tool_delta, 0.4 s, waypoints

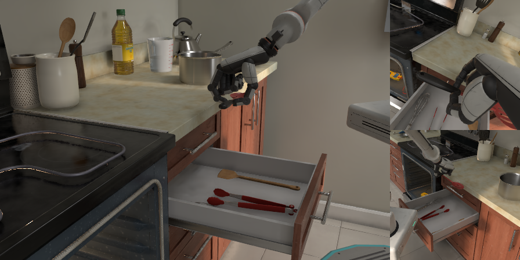R 101 330 1179, -16 95 -26, -94 -6 33, 3, tips 25 48 154, 27 82 156, 9 64 89, -14 61 80, -31 59 72. Camera 1271, 0 32 95, 100 0 0

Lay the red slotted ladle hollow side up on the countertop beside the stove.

R514592470504498500497t502513495i502487493m500499500r500500500l501499501
